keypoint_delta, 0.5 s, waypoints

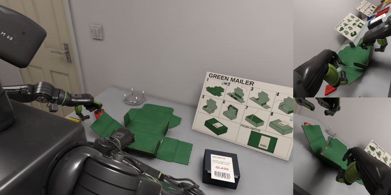R -100 599 644, 14 91 39, 31 -41 86, 17, tips 17 25 107, 18 69 108, 6 44 65, -10 41 58, -22 41 52. L -235 513 734, 31 94 14, -86 34 -37, 15, tips 17 -25 105, 18 -66 107, 6 -44 73, -10 -40 65, -21 -39 59. Base. Camera 1488, -1 50 87, 100 1 0

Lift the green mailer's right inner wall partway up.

R621451486475515463438497525t498480517i498521518m500499509r500500505l501497506 L545521467493500512493496528t500500500i500498500m500500502r500499500l499499499 B500501500
